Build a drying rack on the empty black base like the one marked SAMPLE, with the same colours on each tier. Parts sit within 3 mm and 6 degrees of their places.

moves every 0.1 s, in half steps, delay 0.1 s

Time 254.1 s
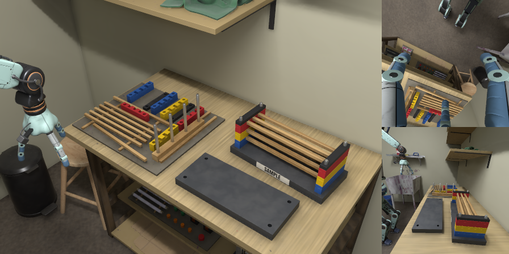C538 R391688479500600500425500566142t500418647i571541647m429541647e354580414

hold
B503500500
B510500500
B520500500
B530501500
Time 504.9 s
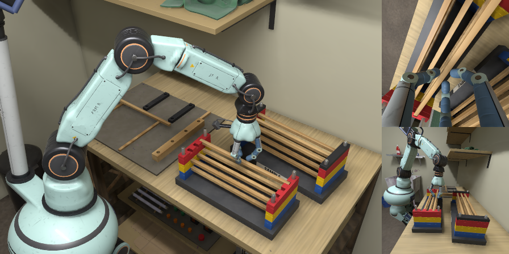C538 R537712495496600494562507578024t500480646i517510646m483510646e461613489

R500454500
R500472500
hold
hold
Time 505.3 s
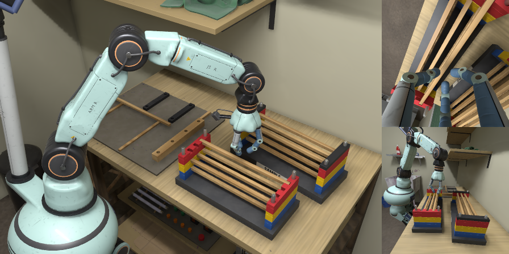C538 R537705495496600494562507578024t500480646i517510646m483510646e459611489

hold
R485488512t500498500i502500500m498501500
R467478526500502498500
R445476545500506498500t500499500
R431480557502508500500
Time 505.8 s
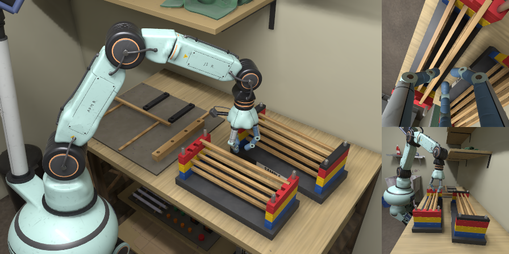C538 R531702500497600494564506577028t500478646i519510646m481511646e453607490

R422486566502508500500
R420492569500506500500
R420496571500506500500
R422500570502508500500
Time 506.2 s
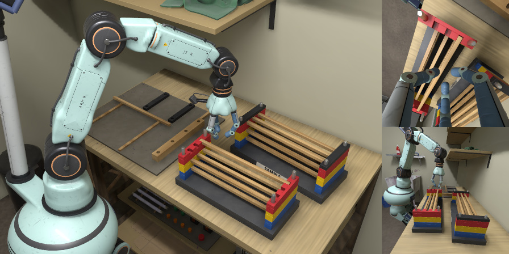C538 R516700513497600495567506574028t500478646i519510646m481511646e440601493

R422504572502508500500
R422508572502506502500
R427512574502506502500
R429516576502508500500
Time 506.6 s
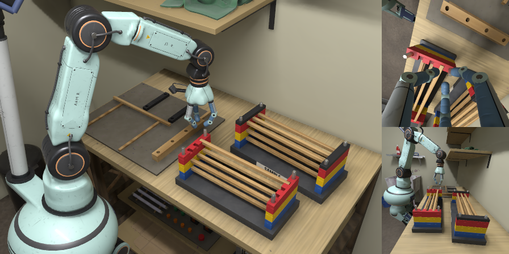C538 R497701531498600496572504569028t500478646i519510646m481511646e432599494

R431522577502506500500
R433526579502506500500
R437528578
R438532580502504500500
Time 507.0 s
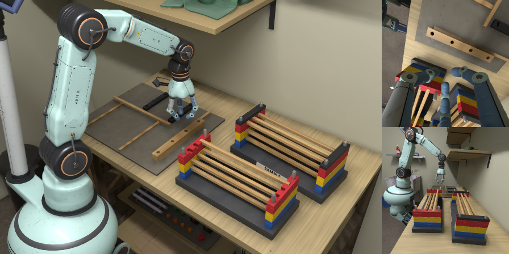C538 R484706546499600496575503566028t500478646i519510646m481511646e430599498

R441534578
R442536580
R442536582504500501500
R444534584504498499500
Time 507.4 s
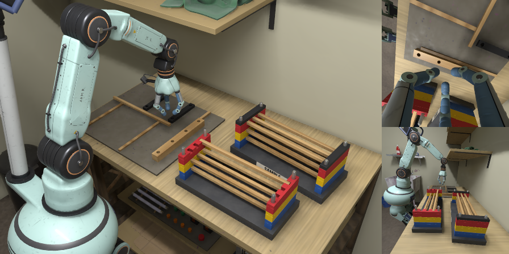C538 R471713564499600497576503565028t500478646i519510646m481511646e431603507

R444532582502496500500
R442532584502494500500
R442530586504492499500
R442528586504490499500
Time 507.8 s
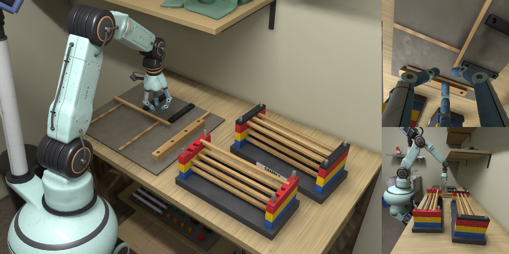C538 R458721584500600498573501568028t500478646i519510646m481511646e431609519

R442528582502490500500
R444528580502490500500
R444530582502488502500
R449532575504488501500
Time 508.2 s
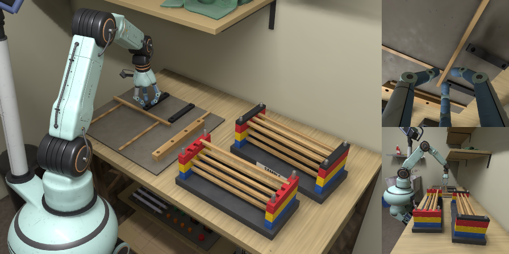C538 R447726600501600499568501573028t500478646i519510646m481511646e428617532

R464532553504492499500
R478528531502494500500
R490516513
hold
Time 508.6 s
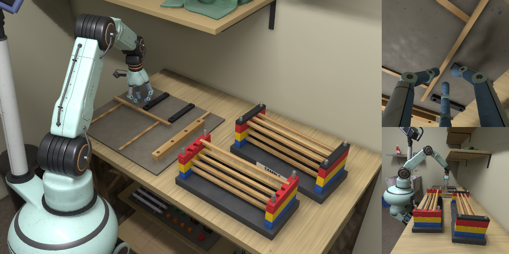C538 R439733610500600500564500577028t500478646i519510646m481511646e426623538

hold
hold
R500516500
R500532500
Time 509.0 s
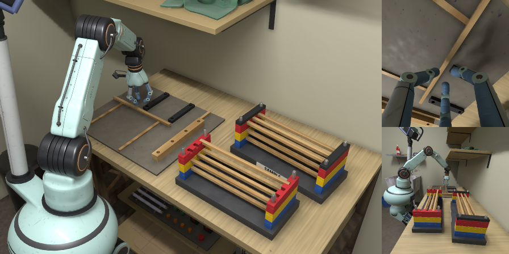C538 R439733610500600500563500577028t500478646i519511646m481511646e426623539

R500540500
R502540500
R500536500
R500528500
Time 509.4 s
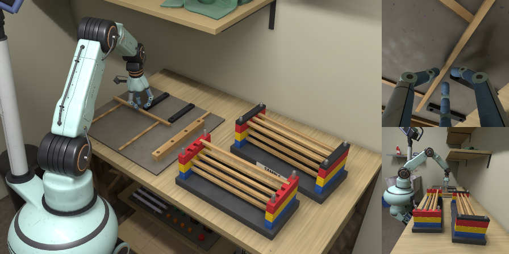C538 R439741610500600500563500577028t500478646i519511646m481511646e427627542

R500514500
hold
hold
R500500500t500504500i496498500m504498500
hold
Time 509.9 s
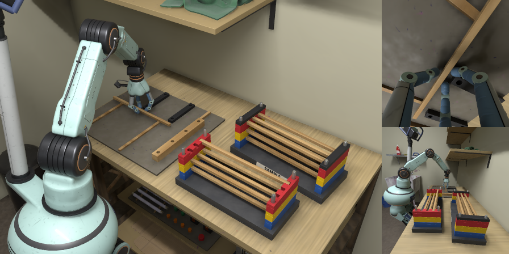C538 R439744610500600500563500577027t500479646i518510646m481511646e427628542

Rt500504500
Rt500504500i496498500m504498500
Rt500505500i496498500m504498500
Rt500499500m504497500
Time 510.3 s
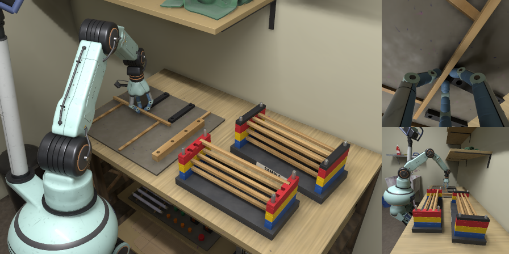C538 R439744610500600500563500577019t500483647i515509647m485509647e427628542

Rt500499500i501500500m504497500
Rm505496500
Rm505497500
Rt500504498i496497498m503498498
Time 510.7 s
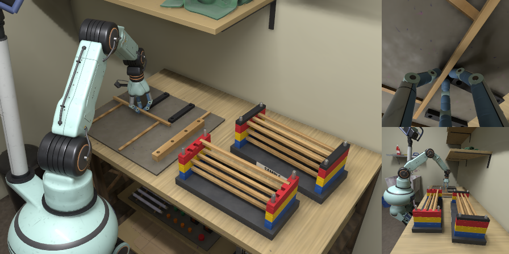C538 R439744610500600500563500577017t500482647i515509647m489507647e427628542

Rt500507497i492495497m505496496
Rt500508497i492495497
R500492500i495496498m504495497
R500478500t500506498i496497498m504496497
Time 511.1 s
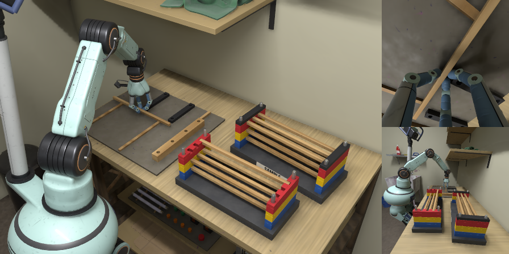C538 R439743610500600500563500577011t500483647i510507645m491507646e427628542

R500466500
R500458500
R500458500
R500466500
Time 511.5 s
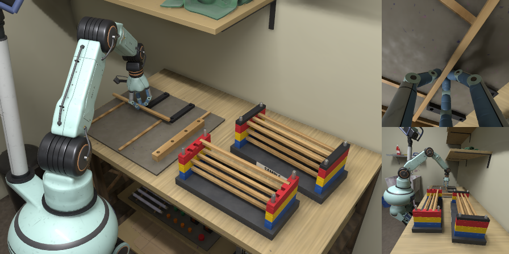C538 R439735610500600500564500577010t500483647i509507645m492507645e427624539

R500478500
hold
R500498500
hold
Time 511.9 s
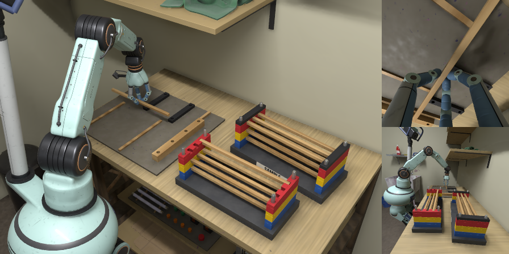C538 R439733610500600500563500577010t500483647i509507645m493507645e426623538

hold
R508484487500504500500
R520468469500508500500
R535456445498512500500
R547456427498514500500
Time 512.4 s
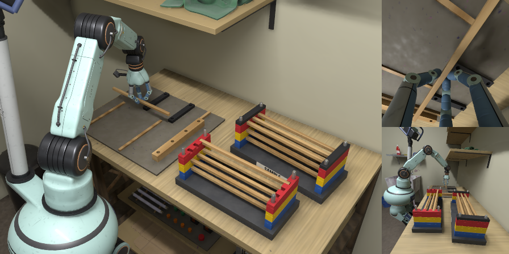C538 R444727604500600500567500574010t500483647i509507645m493507645e427617532

R552458419498514500500
R554464415496514499500
R554466415496512499500
R553468413496510501500
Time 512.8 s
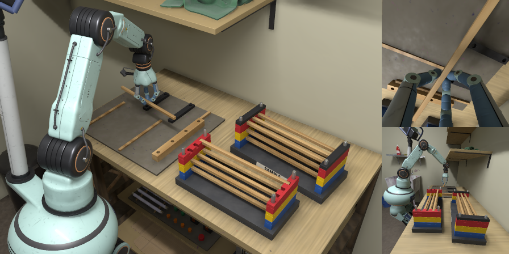C538 R454720588501600499574501567010t500483647i509507645m493507645e429608518

R553470413496508501500
R553472413496506499500
R555474410
R555476410498502500500
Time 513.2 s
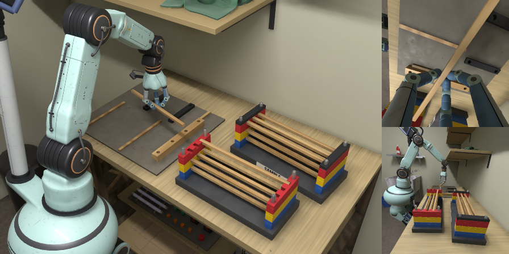C538 R465713569500600497577502563010t500483647i508507645m493507645e429602506

R557478410496500501500
R556480414
R557482412496496499500
R560484414
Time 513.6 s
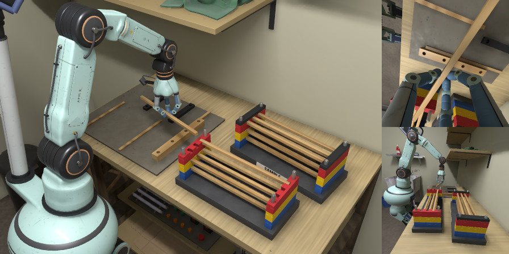C538 R477709549500600496577503563010t500483647i508507645m493507645e428598497

R564486413496494501500
R566490417496492501500
R568492419498492498500
R568494419498494498500
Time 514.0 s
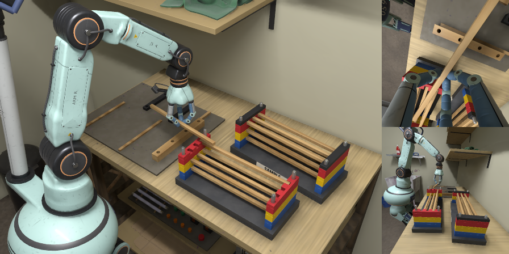C538 R491706531500600494574504567010t500483647i508507645m493507645e429598493

R572494418496492501500
R575498422496492501500
R577500426496492499500
R579502425496492499500
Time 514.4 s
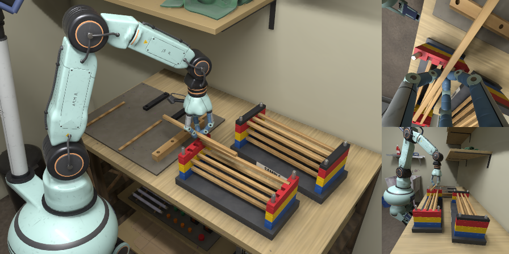C538 R506705513500600493571505571010t500483647i508507645m493507645e436600492

R582504427496492501500
R582506429498492500500
R578510434498492498500
R575514438496494499500
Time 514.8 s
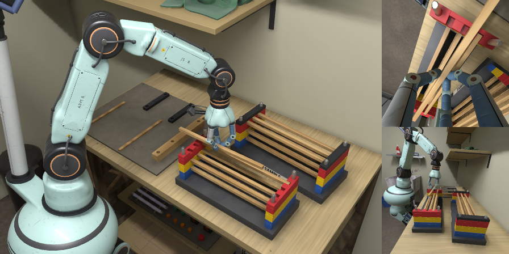C538 R523706497500600492566506575010t500483647i508507645m493507645e448605489

R557518457498496498500
R539520471498496498500
R517512488
hold
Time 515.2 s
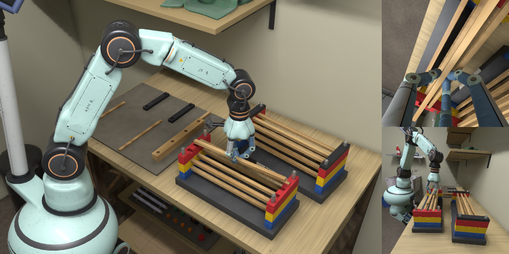C538 R534710488500600490564508577010t500483647i508507645m493507645e456609488

R500500500
hold
R500502500
R500510500
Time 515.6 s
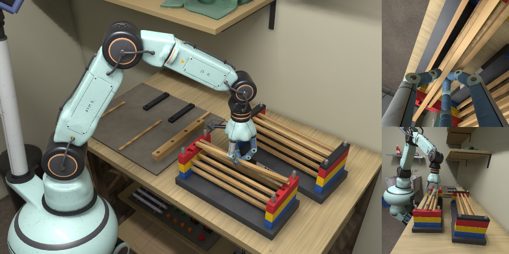C538 R534710488501599490564507577010t500483647i508507645m493507645e456609488

R500516500
R498516496
R493512493
R488508498502500502500
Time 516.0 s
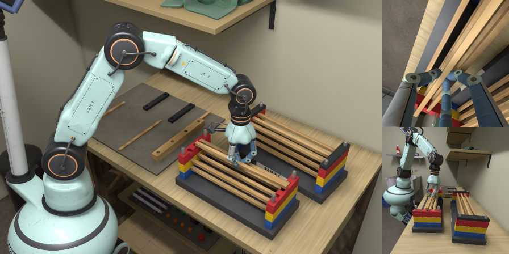C538 R534713487501599490564507577009t500483647i508507645m493507645e457609488

R487506506505500505500
R495506505507500509500
R502506502507500509500
R506504503505500507500
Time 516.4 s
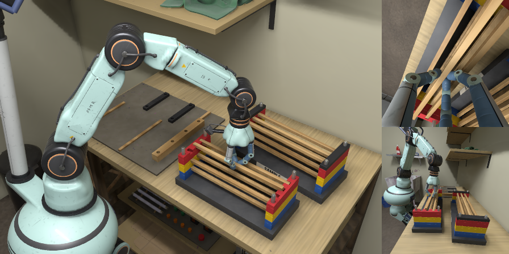C538 R532714488495600494563507577009t500483647i508507645m493507645e458610487

R507504505
R502508502500500500500
R500512498498500496500
R499510496
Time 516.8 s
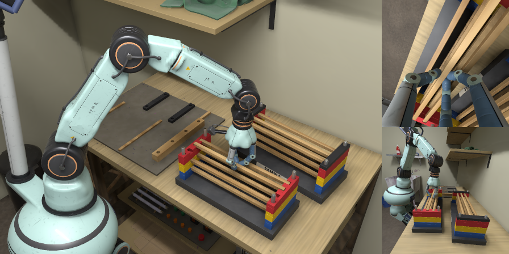C538 R533716489495600494563508577009t500483647i508507645m493507645e460612487

hold
R500500500
hold
Rt500504498i499497499m502497499
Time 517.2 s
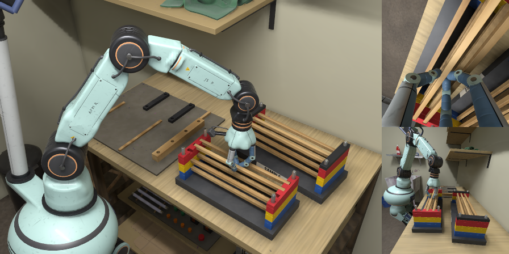C538 R533717488495600494563508577009t500483647i508507645m493507645e460612488

Rt500502500i500499500m501499500
Rt500499500i501501500m499501500
Rt500497500i503502500m497502500
Rt500496500i504502500m496502500
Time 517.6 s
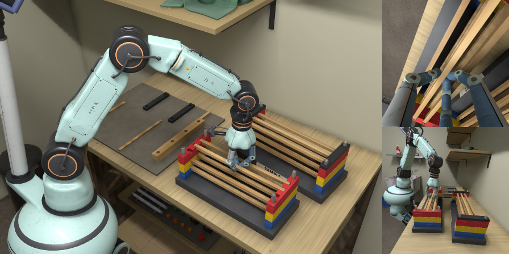C538 R533717488495600494563508577013t500481647i510508645m492508645e460612488

hold
Rt500499500i505501501m494502501
Ri505501501m494501501
R500496500t500501499
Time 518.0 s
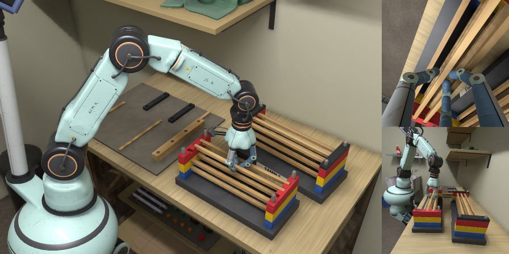C538 R533716488495600494563508577022t500479647i515510646m486510646e460612488

R500476500m497500501
R500454500i502500501m498500501
R500448500
R500458500m499500500
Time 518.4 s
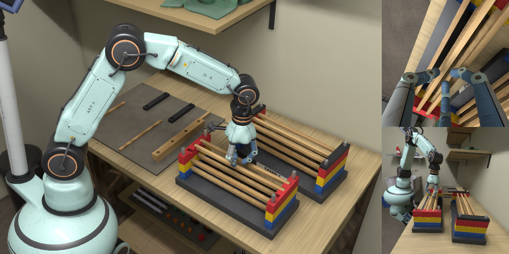C538 R533709488495600494563508577024t500480646i517510646m483510647e457609487

R500474500
hold
hold
hold
R488486514500492500500t500499500i501501500m498501500
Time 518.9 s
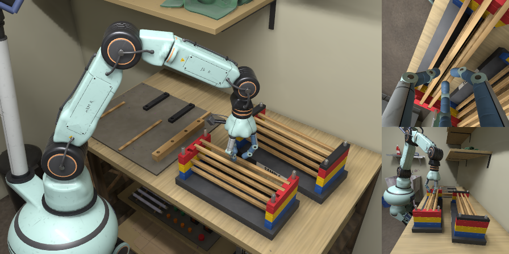C538 R533705488495600494563508577024t500480646i517510647m483510646e456608487

R472472532502482500500
R450468555502468500500t500499500
R438474570502460502500
R432480581502454504500i501500500
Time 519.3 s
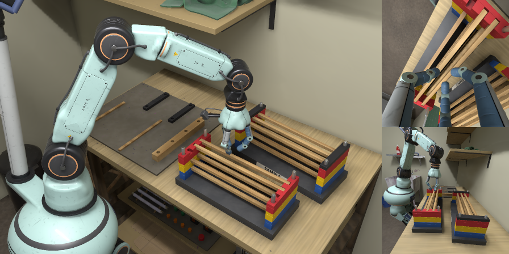C538 R523700499497600494546507589027t500479646i518511647m481511647e446604490

R430488585504454503500
R430496585504454501500
R432502585504454501500
R436514585504454501500
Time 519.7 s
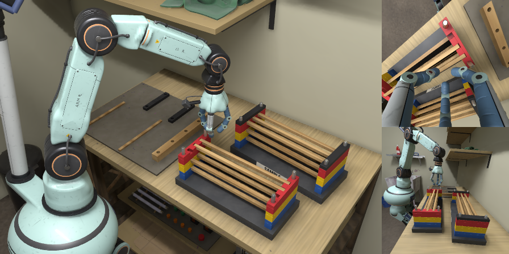C538 R510698515497600495517506598028t500478646i519511647m481511647e436600492

R441526588504456501500
R450542585504462501500
R462554585504464501500
R479564585504468501500
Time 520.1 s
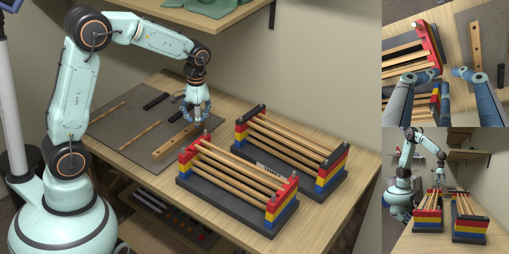C538 R498707536498600496482503598028t500478646i519511647m481511647e436601497

R493566588504470499500
R503562590504470499500
R510556594504470499500
R514550597504468499500
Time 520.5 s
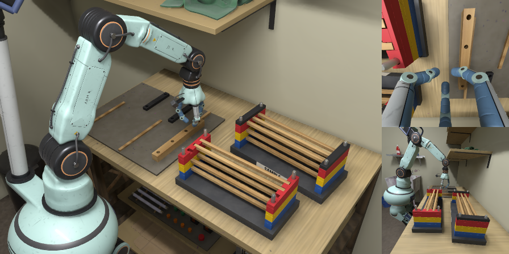C538 R497718554499600498463502593028t500478646i519511647m481511647e444609509

R519544598504466499500
R521538600504466499500
R521536602504464498500
R519534602504464498500
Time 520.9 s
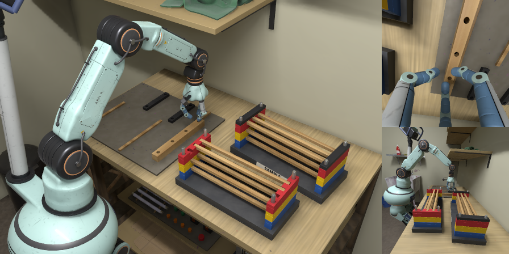C538 R501728575499600499440500580028t500478646i519511647m481511647e451622523

R518530594504468499500
R515526573504476499500
R512520547502482498500
R507510523
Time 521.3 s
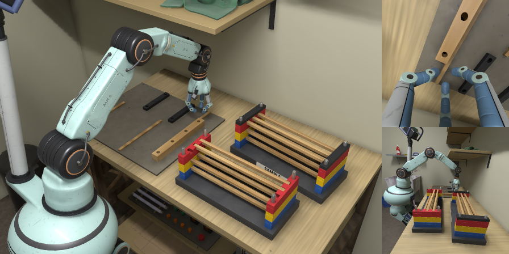C538 R504734594500600500423500564028t500478646i519511647m481511647e455634533

hold
hold
hold
R500500500
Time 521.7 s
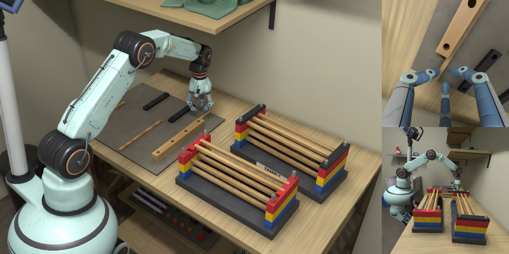C538 R505735595501600500423500564028t500478646i519511647m481511647e455635533

R500504500
R500524500
R500546500
R500550500
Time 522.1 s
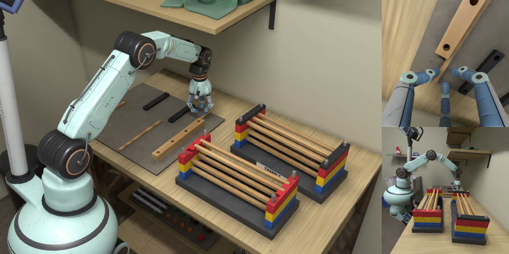C538 R504740595501600500423500564028t500478646i519511647m481511647e456637534

R498544502
R487524510
R476508519
R469500524
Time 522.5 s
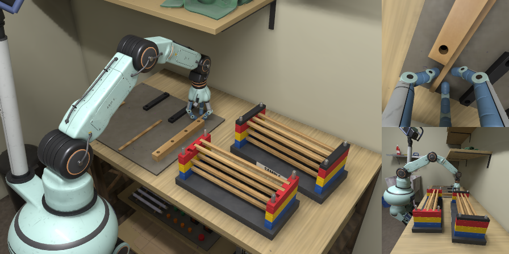C538 R502746597501600500423500564028t500478646i519511647m481511647e456640537

R469500526
R471500526
R474496521
R483484512
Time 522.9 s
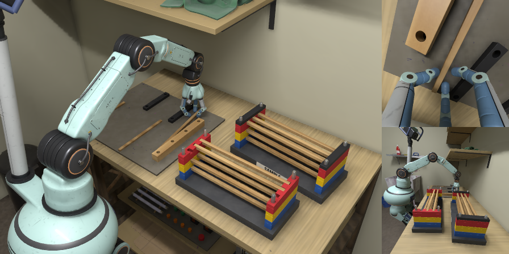C538 R496745603501600500423500564028t500478646i519511647m481511647e453641539

R495472505
R500468500
R500470500
R500482500
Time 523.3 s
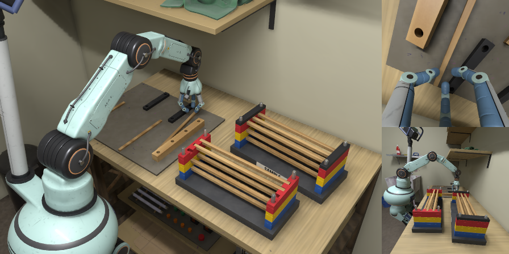C538 R495739603501600500423500564028t500478646i519511647m481511647e452638538

hold
hold
hold
R490496485500496500500
R480492466500494500500
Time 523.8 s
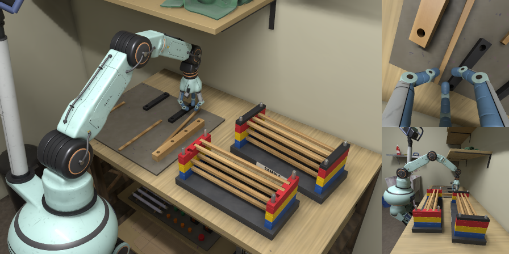C538 R494738602501600500422500563028t500478646i519511647m481511647e451636537

R469490445500490500500
R461490432500488500500
R459488429500486500500
R461486432500486500500
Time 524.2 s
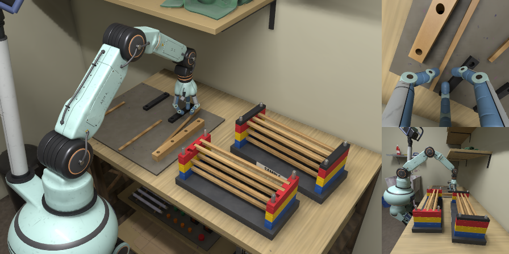C538 R488736591501600501418500557028t500478646i519511647m481511647e446623529

R469490447498490502500
R479494464498494502500
R492498483
R497500494498498500500
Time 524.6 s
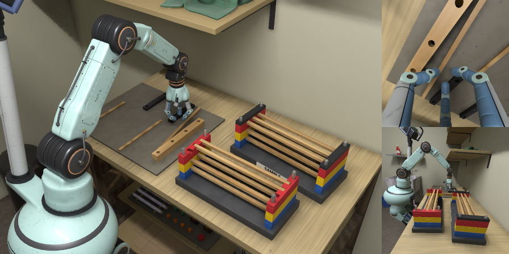C538 R482734581500600501414500551028t500478646i519511647m481511647e443617524

hold
hold
R500516502
R500530502
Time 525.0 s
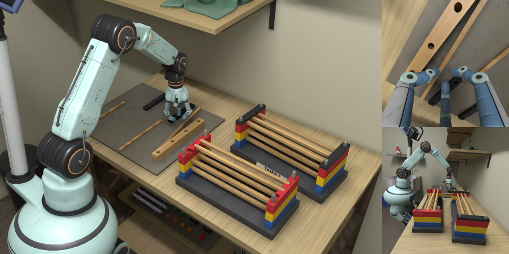C538 R482735581500600500414500551028t500478646i519511647m481511647e444618524

R500540502
R502542500
R500536498
R500526500
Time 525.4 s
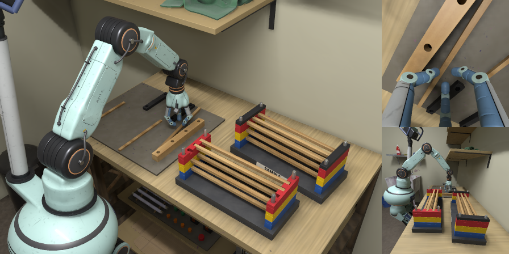C538 R482743581500600500414500551028t500478646i519511647m481511647e446622528

R500514500
hold
hold
Rt500505500i495498500m504498500
hold
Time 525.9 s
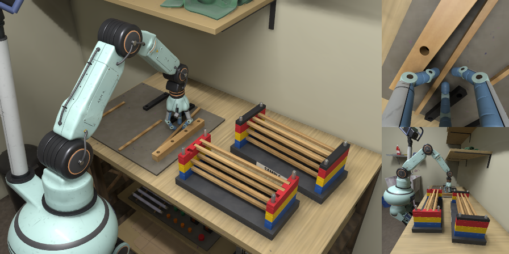C538 R482746581500600500414500551028t500478646i519511647m481511647e446623528

Ri495497500m504498500
Rt500505500i495497500m504497500
Rt500501500i495497500m504497500
Rt500499500i500499500m505497500
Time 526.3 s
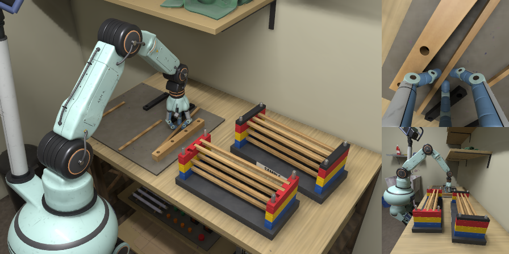C538 R482746581500600500414500551017t500483647i514509647m486509647e446623528

Rt500499499m505497499
Rm506496499
Rt500504498i496497498m502498498
Rt500508498i491495496m505496497
